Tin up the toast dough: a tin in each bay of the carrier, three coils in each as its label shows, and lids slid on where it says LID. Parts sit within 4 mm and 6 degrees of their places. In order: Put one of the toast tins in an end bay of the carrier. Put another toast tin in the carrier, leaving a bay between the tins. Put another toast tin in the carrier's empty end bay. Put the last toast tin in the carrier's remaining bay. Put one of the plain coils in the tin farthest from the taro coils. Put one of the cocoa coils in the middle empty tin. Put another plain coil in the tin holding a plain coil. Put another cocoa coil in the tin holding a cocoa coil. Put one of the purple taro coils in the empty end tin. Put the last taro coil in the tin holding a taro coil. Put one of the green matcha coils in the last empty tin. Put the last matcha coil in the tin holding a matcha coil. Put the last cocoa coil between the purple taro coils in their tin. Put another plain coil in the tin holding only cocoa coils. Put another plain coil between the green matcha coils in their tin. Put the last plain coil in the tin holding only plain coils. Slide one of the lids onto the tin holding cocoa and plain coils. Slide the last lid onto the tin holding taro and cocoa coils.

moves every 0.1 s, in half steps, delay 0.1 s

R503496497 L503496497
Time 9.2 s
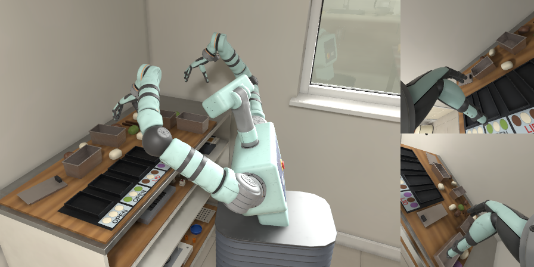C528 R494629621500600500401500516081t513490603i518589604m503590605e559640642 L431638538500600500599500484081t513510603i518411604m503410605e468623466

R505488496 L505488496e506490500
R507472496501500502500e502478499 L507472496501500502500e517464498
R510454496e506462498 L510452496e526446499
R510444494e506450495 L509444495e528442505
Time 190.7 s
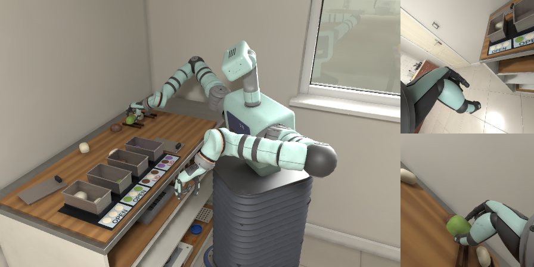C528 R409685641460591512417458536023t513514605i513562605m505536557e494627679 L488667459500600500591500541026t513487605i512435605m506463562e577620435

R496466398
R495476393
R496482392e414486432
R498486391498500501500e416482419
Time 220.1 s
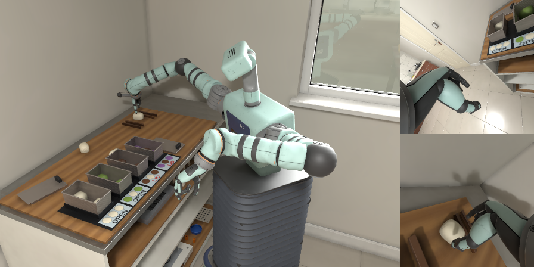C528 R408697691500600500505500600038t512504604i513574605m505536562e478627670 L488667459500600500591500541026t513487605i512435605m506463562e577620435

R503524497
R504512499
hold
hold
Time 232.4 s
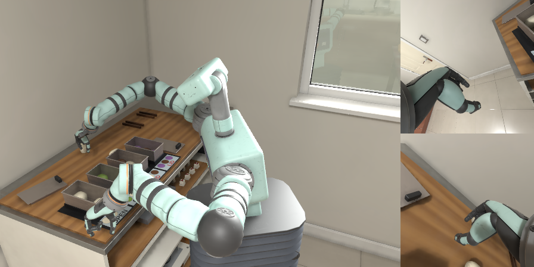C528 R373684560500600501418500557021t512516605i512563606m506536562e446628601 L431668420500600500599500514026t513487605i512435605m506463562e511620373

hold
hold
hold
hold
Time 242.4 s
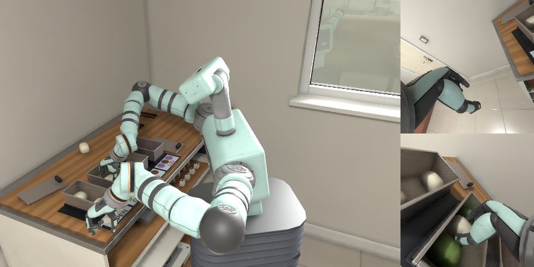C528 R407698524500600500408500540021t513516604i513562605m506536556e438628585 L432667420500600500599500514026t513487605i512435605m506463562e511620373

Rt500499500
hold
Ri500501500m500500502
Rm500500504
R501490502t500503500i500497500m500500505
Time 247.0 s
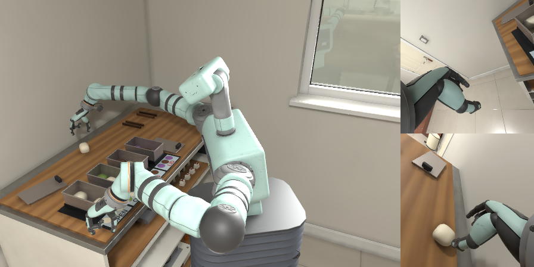C528 R356684600501600500411501455038t513504604i513574605m506536563e449643608 L432667421500600500599500514026t513487605i512435605m506463562e511620373

R506524498498502501500e503506503
R506540500
R503552500
R502552499
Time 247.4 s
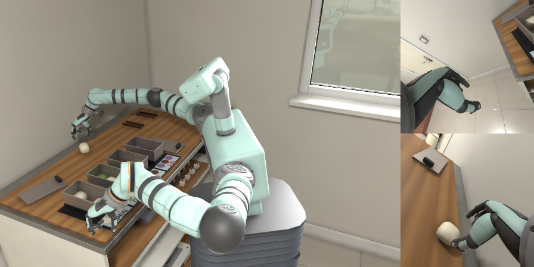C528 R357692600500600500411500455039t513504604i513574605m506536563e450645609 L432667421500600500599500514026t513487605i512435605m506463562e511620373

R503544497
R504536499
R504526499
hold
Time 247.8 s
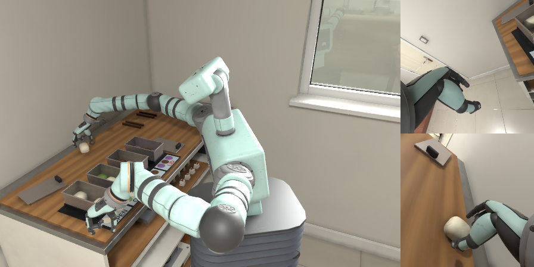C528 R357702600500600499411500455039t513504604i513574605m506536563e449650609 L432667421500600500599500514026t513487605i512435605m506463562e511620373

R503500500
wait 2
Rt500505500i500497500
Rt500507500i500494500
hold
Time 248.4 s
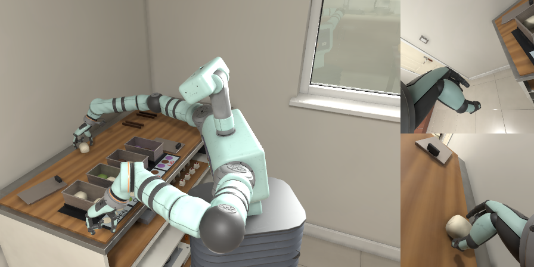C528 R357703600500600500411500455036t513506604i513573605m506536563e449651609 L432667421500600500599500514026t513487605i512435605m506463562e511620373

Rt500505500i500495500
Rt500504500i500495500
Ri500495500
Rt500504500i500495500
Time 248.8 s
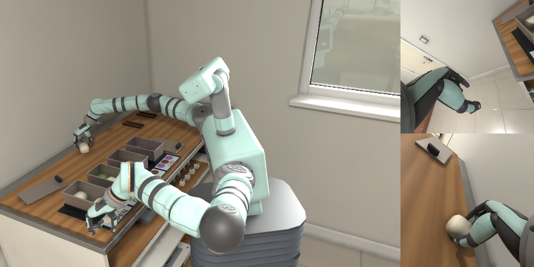C528 R357703600500600500411500455027t512512604i513566605m506536563e449651609 L432667421500600500599500514026t513487605i512435605m506463562e511620373

Ri500495500
Ri500497500m500500499
Rt501505500i501496500m500500497
hold
Rt501507499i501494499m500500497
Rt500506499m500500497
Ri500494499
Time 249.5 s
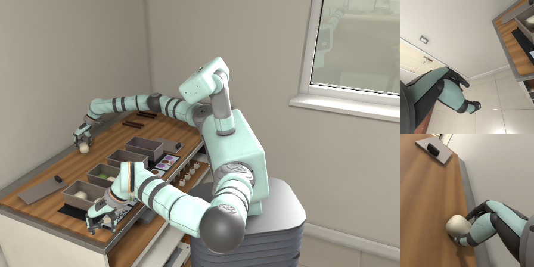C528 R357703600500600500411500455023t513514604i513563605m506536559e449651609 L432667421500600500599500514026t513487605i512435605m506463562e511620373

Rm500500498
hold
R503490497
R503482497
R503470500
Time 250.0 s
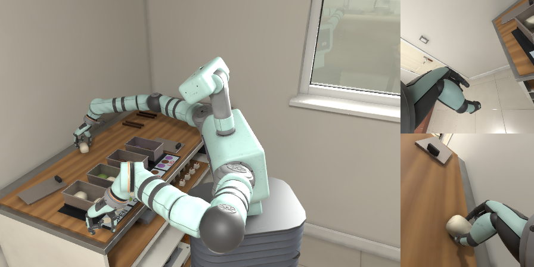C528 R357702600500600500410500455022t513515604i513562605m506536557e449651609 L432667421500600500599500514026t513487605i512435605m506463562e511620373

R503458500500502500500
R503444497500504500500
R506432492500508500500t500506500m500501499
R512430474500512500500
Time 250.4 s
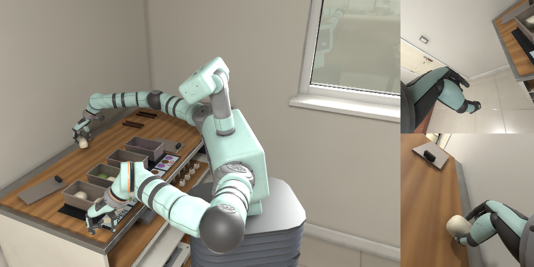C528 R357694600500600500410500457022t513515604i513562605m506536557e450647609 L432667421500600500599500514026t513487605i512435605m506463562e511620373

R520434450500516500500e522452513
R528446428500520500500
R535460412500524500500
R536472405500524500500
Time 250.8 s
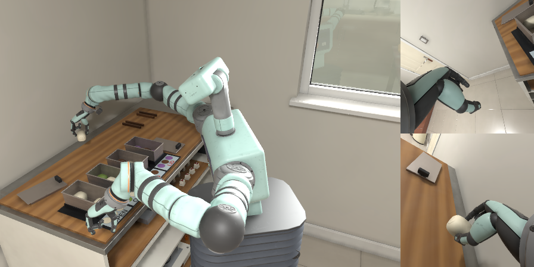C528 R360681590500600500405500468021t513516605i513562605m506537556e454637612 L432667421500600500599500514026t513487605i512435605m506463562e511620373

R535480403500522500500
R535484403497522500500
R537488402497522500500
R537490402499522498500
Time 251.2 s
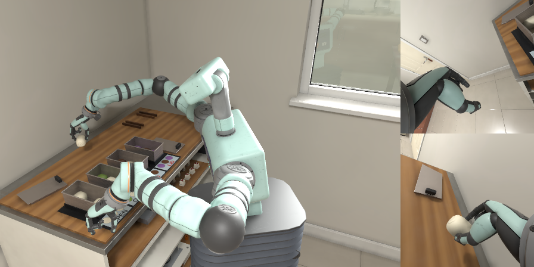C528 R368677569499600500401499485021t513516605i513562605m506537556e454631611 L432667421500600500599500514026t513487605i512435605m506463562e511620373

R535492403499522498500e470476457
R537494402500522500500e467476449
R538496403500522500500
R538498403499522498500
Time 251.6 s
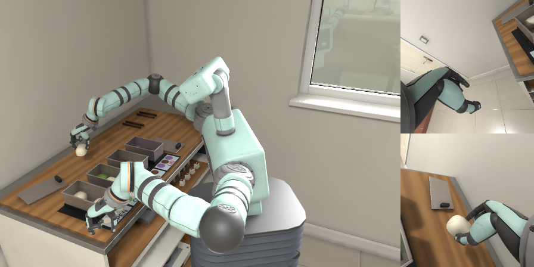C528 R375676547499600500400499502021t513516605i513562605m506537556e449626603 L432667421500600500599500514026t513487605i512435605m506463562e511620373

R535498403499522498500
R535498403499522498500
R538498403500522500500
R538500403498520501500
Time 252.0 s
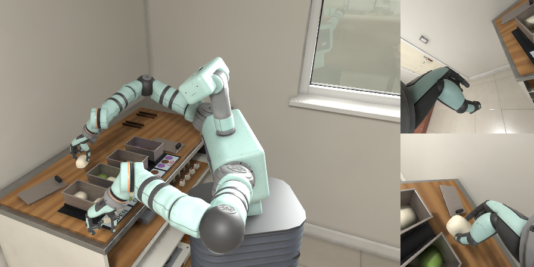C528 R383676525500600500402500519021t513516605i513562605m506537556e441622587 L432667421500600500599500514026t513487605i512435605m506463562e511620373

R536502405497520500500
R533504413499520498500
R529506424500518500500
R524508445498514501500
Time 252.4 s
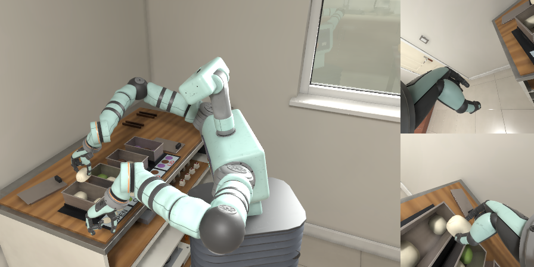C528 R390678504500600500406500534021t513516605i513562605m506537556e436618566 L432667420500600500599500514026t513487605i512435605m506463562e511620373

R515508466498510501500
R508504485
hold
R503498503500500500500
